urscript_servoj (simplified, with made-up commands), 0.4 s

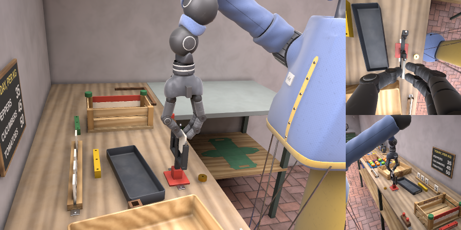R joints 122 4 -106 110 -66 30 5, 568 172 195, -7 -2 -100, -98 -21 8, 6, tips 0 -14 176, 15 14 178, -15 14 178. Torso joints 647. Base. Camera 681 945 560, -9 -92 -38, -100 8 6
servoj([2.1309, 0.0722, -1.8429, 1.9203, -1.1568, 0.5183, 0.0853])
rq_move(245)
set_thumb([0.000, -0.014, 0.176])
set_index([0.015, 0.014, 0.178])
set_middle([-0.015, 0.014, 0.178])
set_torso([0.647])
set_base([0.000, 0.000, 0.0000])

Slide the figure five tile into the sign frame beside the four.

servoj([2.1814, 0.1207, -1.8292, 1.9244, -1.1135, 0.3789, 0.0705])
rq_move(181)
set_thumb([0.000, -0.034, 0.176])
set_index([0.015, 0.033, 0.178])
set_middle([-0.015, 0.033, 0.178])
set_base([0.000, 0.000, -0.0002])
